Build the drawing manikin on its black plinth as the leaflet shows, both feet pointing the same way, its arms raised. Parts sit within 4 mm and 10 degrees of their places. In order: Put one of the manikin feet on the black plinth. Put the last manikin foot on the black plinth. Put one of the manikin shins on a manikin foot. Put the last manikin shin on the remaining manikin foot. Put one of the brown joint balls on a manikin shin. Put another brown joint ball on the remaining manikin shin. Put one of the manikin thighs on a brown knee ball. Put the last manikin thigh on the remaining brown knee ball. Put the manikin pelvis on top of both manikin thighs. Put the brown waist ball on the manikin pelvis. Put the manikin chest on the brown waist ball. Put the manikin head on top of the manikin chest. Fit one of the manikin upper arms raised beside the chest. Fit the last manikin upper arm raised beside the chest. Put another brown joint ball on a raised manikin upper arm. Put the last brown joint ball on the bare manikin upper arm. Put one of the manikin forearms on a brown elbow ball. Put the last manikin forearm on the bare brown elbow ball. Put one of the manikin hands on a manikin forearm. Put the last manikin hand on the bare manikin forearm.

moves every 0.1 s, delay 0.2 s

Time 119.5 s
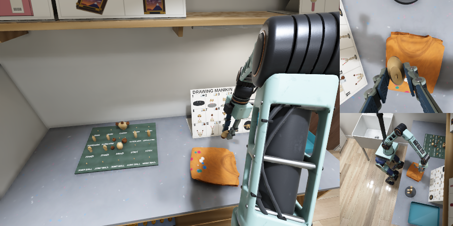C538 R571626375499600500523501403032e542514303 E503539

R553490501500498499500
R554489501500498499500
R553489501500498500500
R554490502
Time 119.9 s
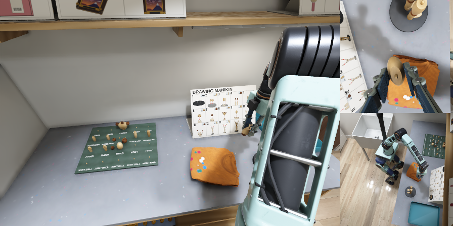C538 R594621376499600500526500403032e551518306 E503539

R552491502500498499500
R552493502
R549497501501498499500
R538503501
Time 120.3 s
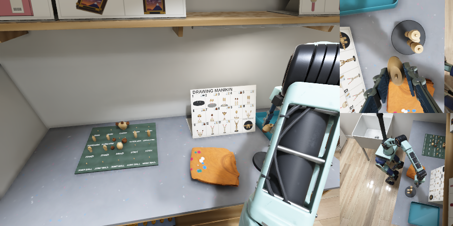C538 R617616377498600499529500404032e563524311 E503539

R523508501501499500500
R509506501
hold
R500499500500500499500
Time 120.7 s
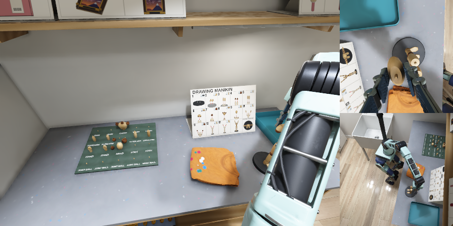C538 R631618377498600500531501405032e573533314 E503539

R500500500
R500501499
R498500494
R497500487
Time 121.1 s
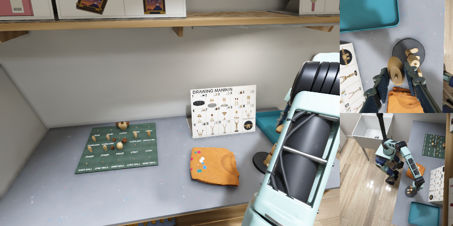C538 R632618377499600500531501405032e573533314 E503539

R495501481
R494502478
R494503480500499500500
R495503483
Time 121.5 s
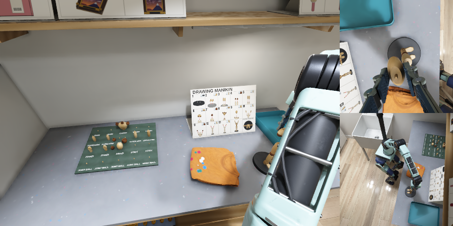C538 R630619371499600501531501405032e571529311 E503539

R497503489
R499502493
R499502497
R500502499
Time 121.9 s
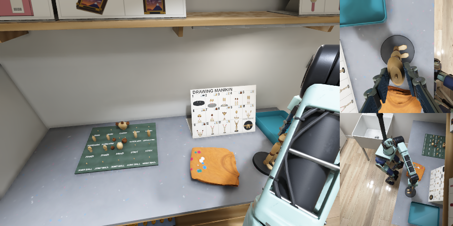C538 R629620365499600501532501405032e569524306 E503539

R500503500
R500505500
R500506500
R500506500
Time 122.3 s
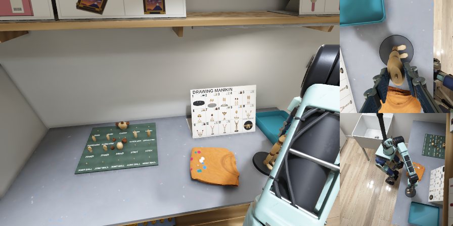C538 R629621364499600501532501405032e569524306 E503539

R500506500
R500506500
hold
hold
